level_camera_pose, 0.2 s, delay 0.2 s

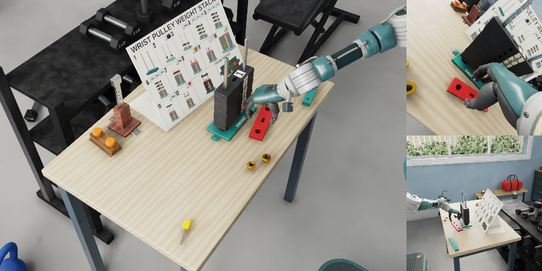R 187 1047 1015, 0 100 6, -93 -2 38, 56, tips 15 11 125, 24 82 125, 6 83 125, -10 40 66, -22 39 60. Base. Camera 1108, 0 75 67, 100 0 0
R547762504500600506407498538056t500500500i500500500m500500500r500500500l500500500 B500500500

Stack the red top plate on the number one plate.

R549757511501600509406498534057t500499500
